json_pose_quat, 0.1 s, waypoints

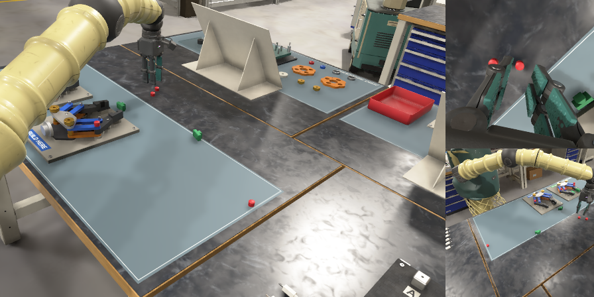R 1034 -101 75, 0 -1 -100, -100 9 0, 30. Base. Camera -188 -677 648, 82 19 -54, 28 -95 9
{"arm": {"position": [1.034, -0.101, 0.075], "rotation": [0.005, 0.674, -0.739, 0.003], "gripper": 0.030}, "base": [0.000, 0.000, 0.000]}

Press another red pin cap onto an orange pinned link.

{"arm": {"position": [1.034, -0.101, 0.035], "rotation": [0.003, 0.671, -0.742, 0.000]}}
